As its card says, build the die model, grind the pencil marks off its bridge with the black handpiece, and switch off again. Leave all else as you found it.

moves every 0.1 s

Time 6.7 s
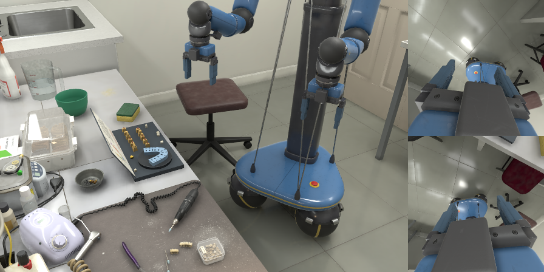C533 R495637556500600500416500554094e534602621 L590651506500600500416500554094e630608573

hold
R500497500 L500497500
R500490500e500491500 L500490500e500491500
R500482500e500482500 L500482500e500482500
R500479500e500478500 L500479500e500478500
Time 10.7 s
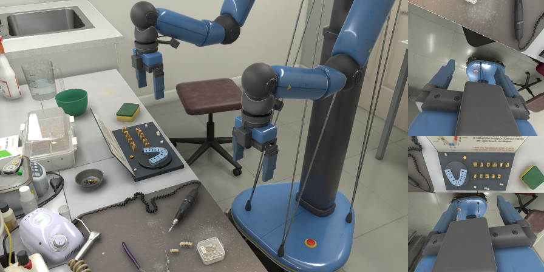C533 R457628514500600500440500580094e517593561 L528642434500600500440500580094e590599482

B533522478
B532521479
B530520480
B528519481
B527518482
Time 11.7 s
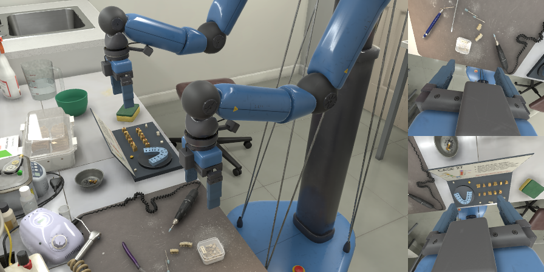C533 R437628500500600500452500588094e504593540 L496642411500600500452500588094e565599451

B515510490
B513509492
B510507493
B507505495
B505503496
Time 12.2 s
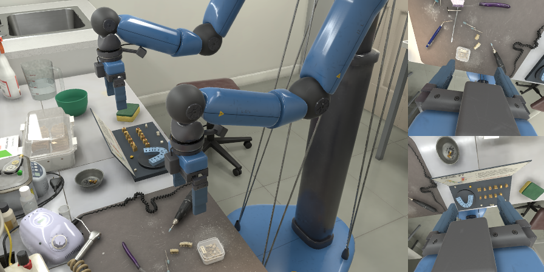C533 R433628498500600500454500589094e501593535 L490642407500600500454500589094e560599445

B503502498
hold
hold
hold
hold
R500500501500501500460 L500500501
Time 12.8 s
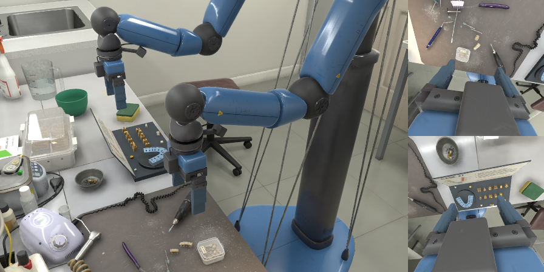C533 R433628498500600500454500589094e500593535 L490642408500600500455500589094e559599444

R500504505501506498460 L501500504500501501500
R500508510502514496460 L503500509499503502500
R499514517502524494500 L504499517498504503500
R498520524502533492460 L505499522498505505500
R497523529501539489460 L506500524498506506500
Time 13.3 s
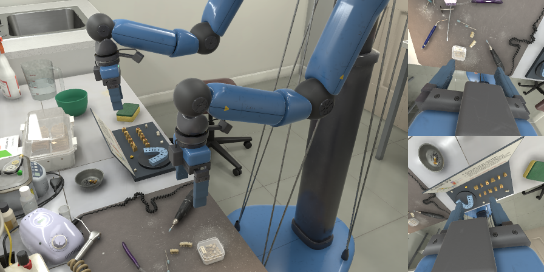C533 R433634506509600501488500599054e498593538 L491642414495600498460500592094e564601449

R496525531499541488465 L506500526498507505500
R496526531497542489500 L505500525498507505500
R495527530496542490500 L505500522498506505500
R495530530495540491500 L504500518499504504500
R495534528494537492500 L503500514499503503500
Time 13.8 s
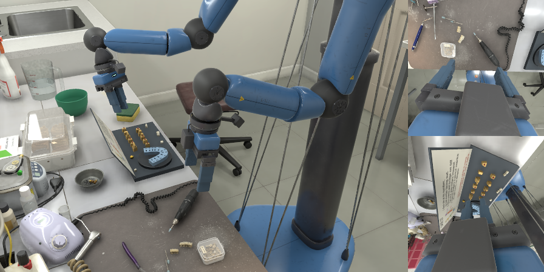C533 R430649522524595480563500578019e494592549 L494642427485599495470500596094e575605456

R495535523494531494500 L502500508500502502500
R496532518495524496500 L501500503500501501500
R497526512496516498500
R498520507498509500500 L500500500
R499512503499504500500
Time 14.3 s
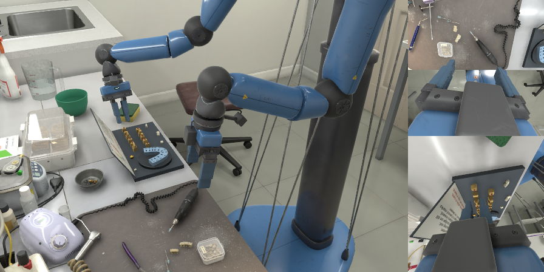C533 R428665531520591463589500547019e494593556 L495642429483598495472500596094e577605457

R500505501
hold
hold
hold
hold
R500504501501500501500
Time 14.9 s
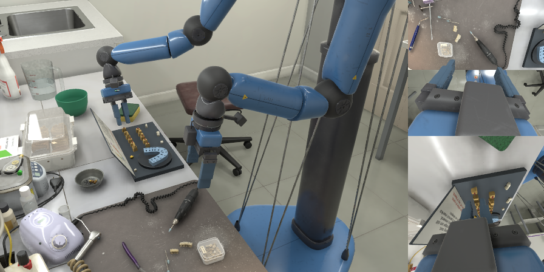C533 R428667532519590462589500546019e494592556 L495642429483598495472500596094e577605457

R500509501
R500511501
R500511501
R500509500
R500505500
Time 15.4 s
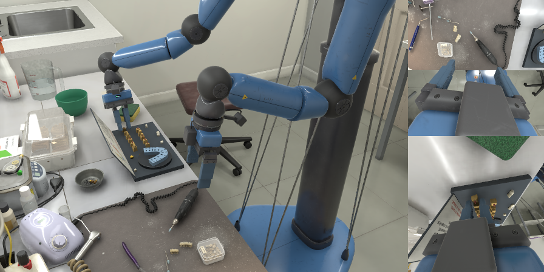C533 R428672532519591463589500546019e492591556 L495642429483598495472500596094e577605457

R500502500
hold
hold
R500499500500500500490
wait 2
R500500500
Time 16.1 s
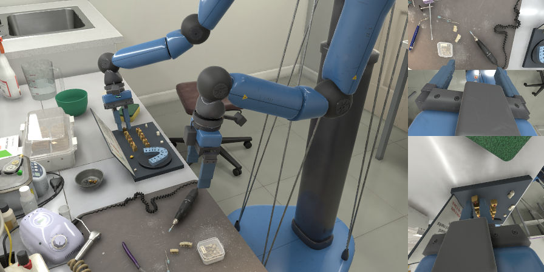C533 R428673532519591463589500546015e492591556 L495642429483598495472500596094e577605457

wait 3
R500500500500500500495
hold
hold
R500494500
R500487500
R501480500
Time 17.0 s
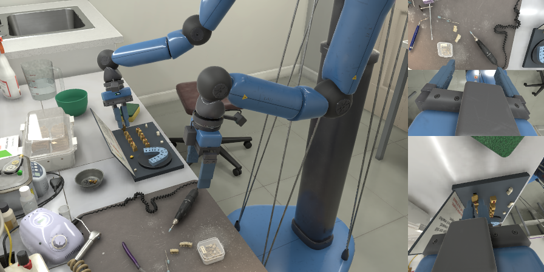C533 R428669532519591463589500546013e493592556 L495642429483598495472500596094e577605457

R502476499
R506476493500501500500
R513478486500503500500
R524485475500505500500
R533492464500506500500
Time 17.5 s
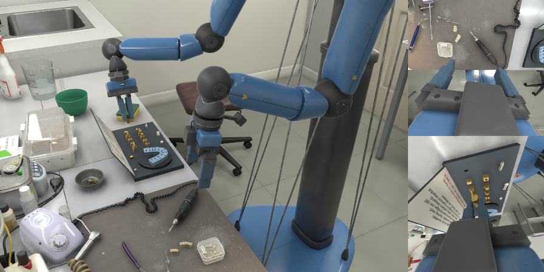C533 R434659526517591462591500542013e503598554 L494642429483598495472500596094e577605457

R539497458500507500500
R541499455499507500500
R540500455499507499500
R539501457499507499500
R535503462499507500500
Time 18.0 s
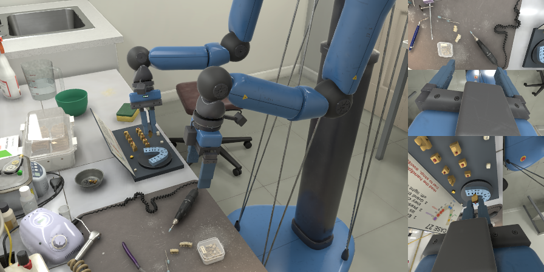C533 R456658502512591461596500529013e524604551 L495642429483598495472500596094e577605457

R529506469500506500500
R521511478500504500500
R513515486
R506512493499501500500
R502507497
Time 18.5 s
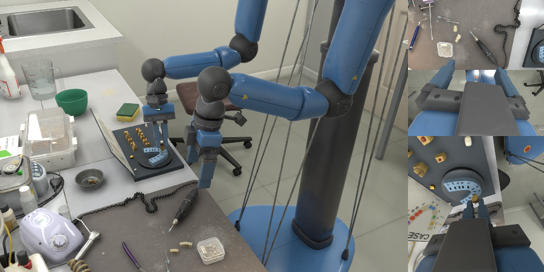C533 R466664490509591459597500522013e531606552 L495642429483598495472500596094e577605457

R501504500
R500501500
hold
hold
R500500501500502499500
R499501501500503499500
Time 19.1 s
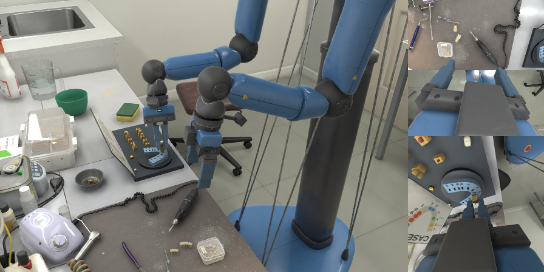C533 R466664490509591459598500521013e531606552 L495642429483598495472500596094e577605457

R499501501500503499500
R499501501500503499500
R500502501500502499500
R500504500
R500505500
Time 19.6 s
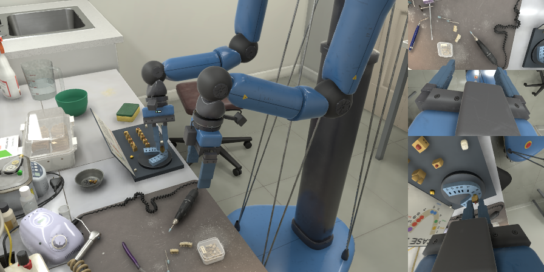C533 R466666491509591459598498517013e531606552 L495642429483598495472500596094e577605457

R500505500
R500505500
R500504500
R500503501
hold
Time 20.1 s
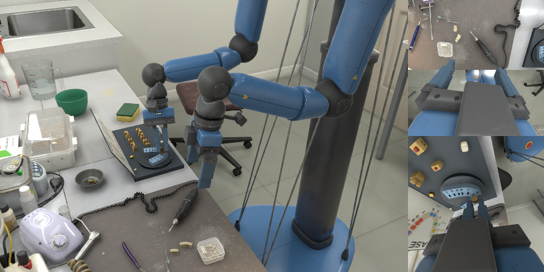C533 R466667491509591459598498517013e531605552 L495642429483598495472500596094e577605457

hold
R500502500
R500501500500500500510
R500501500500500500506
hold
hold
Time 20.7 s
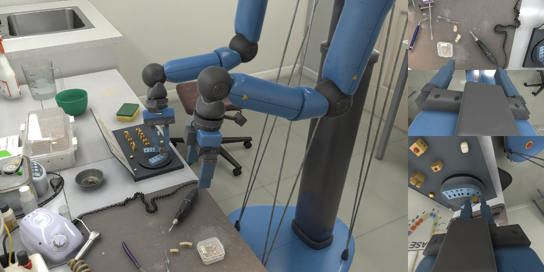C533 R466668491509591459598498517023e531606552 L495642429483598495472500596094e577605457

hold
hold
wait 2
R500494500
R500489501501500500500
R495486505504499501500
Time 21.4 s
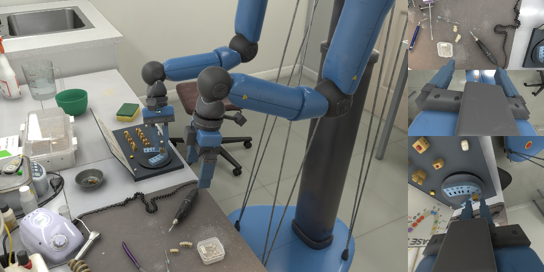C533 R465665491509591459598499517019e531606552 L495642429483598495472500596094e577605457

R488485510510497502500
R477488518519493504500
R467492526528490507500
R462494530532489510500
R460496531533488511500
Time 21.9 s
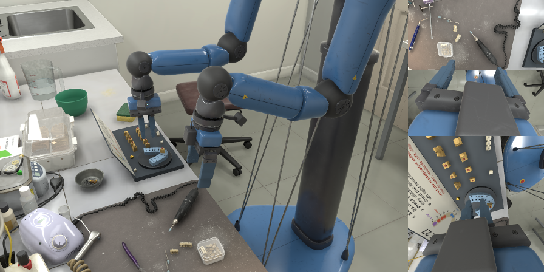C533 R454660501503600492596499528019e520603544 L495642429483598495472500596094e577605457

R464501529530489512500
R469507525526490512500
R479513518519493509500
R487516510511496505500
R494515504505498503500
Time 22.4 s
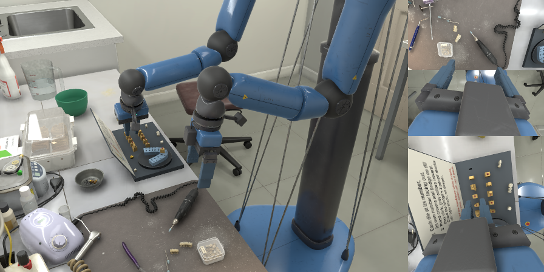C533 R438663513483592536590500544019e513599537 L495642429483598495472500596094e577605457

R498509501
R501504501
hold
hold
hold
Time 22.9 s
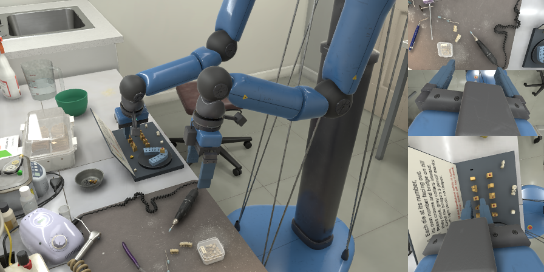C533 R437667514481590538589500545019e512599537 L495642429483598495472500596094e577605457

R500504499
R501509499
R501511499
R501511499
R500509499
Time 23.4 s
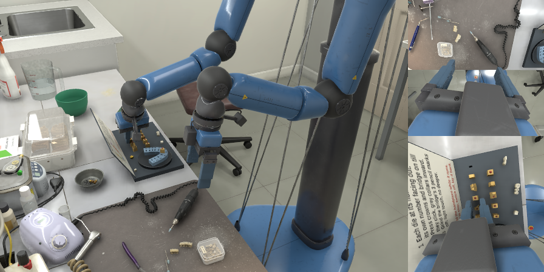C533 R437671514481590538590500545019e512598536 L495642429483598495472500596094e577605457

R500505500
R500502500
hold
hold
R500499500500500500490
hold
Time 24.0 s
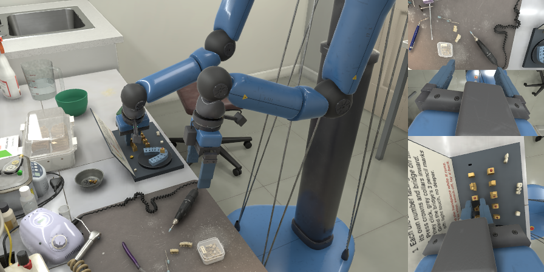C533 R437673514481590538589500545019e511598536 L495642429483598495472500596094e577605457

hold
hold
hold
hold
R500494500500500500495
R500487500
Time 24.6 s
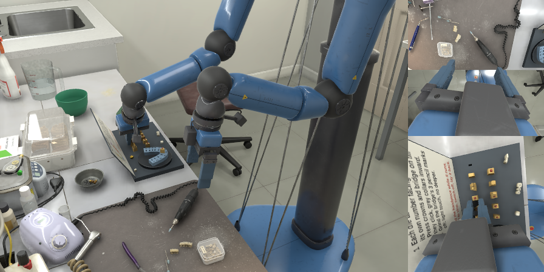C533 R437672514481590538589500545013e511598536 L495642429483598495472500596094e577605457

R500481500
R502477500500499500500
R509476496500498500500
R517478490500496500500
R528484483500493500500
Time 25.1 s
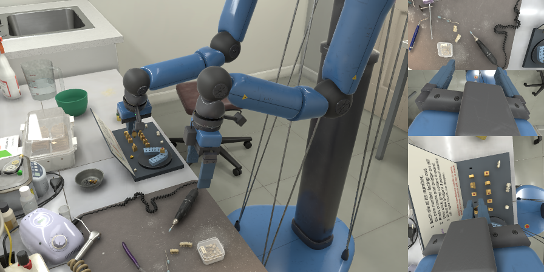C533 R441660511479591537588501548013e516600538 L495642429483598495472500596094e577605457

R537491479501492499500
R540499477501491500500
R537505478500491500500
R527511484500494500500
R516515490500496499500
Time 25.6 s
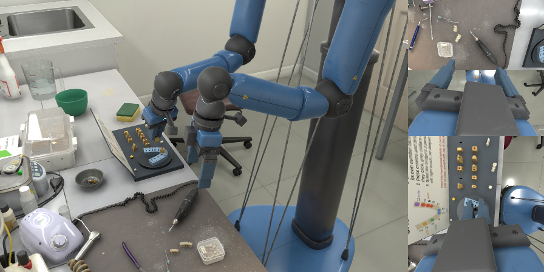C533 R460660500473590534579500561013e527604540 L495642429483598495472500596094e577605457

R508513496
R502508498
hold
R500500500
hold
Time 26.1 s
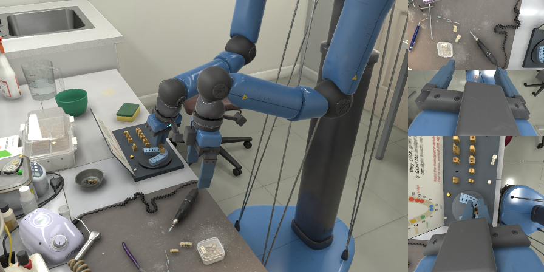C533 R462664499474590534578500562013e528604540 L495642429483598495472500596094e577605457

hold
R501501500500501501500
R502501499500502500500
R502501498499502500500
R502502498499502500500
